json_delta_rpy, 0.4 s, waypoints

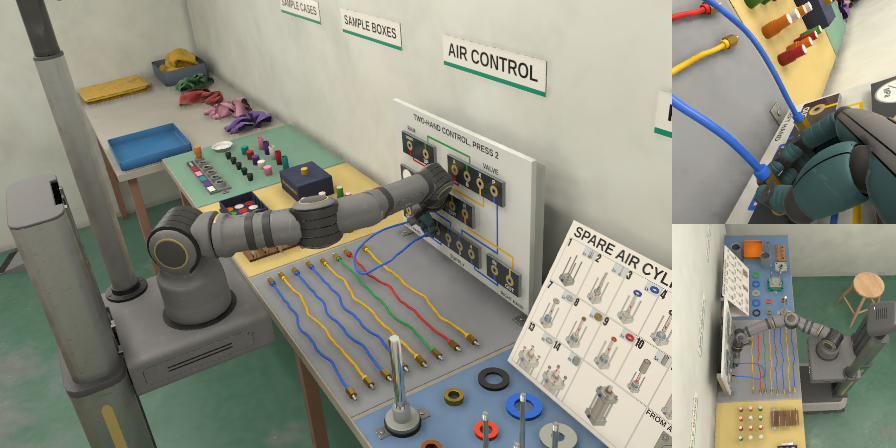R 637 49 89, 27 -2 -96, 5 100 0, 8, tips 15 29 104, 18 49 105, 5 50 104. Base. Camera -79 -1129 881, 33 82 -48, 89 -43 -12

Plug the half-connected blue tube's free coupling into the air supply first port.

{"arm": {"position": {"x": 6.0, "y": -0.5, "z": 0.9}, "rotation": {"roll": 0.0, "pitch": -0.3, "yaw": -0.1}, "grip": 0.00, "thumb": {"thumb_x": 2.0, "thumb_y": 31.7, "thumb_z": -16.8}, "index": {"index_x": -2.0, "index_y": -22.6, "index_z": -11.7}, "middle": {"middle_x": -0.3, "middle_y": -7.4, "middle_z": -3.3}}}
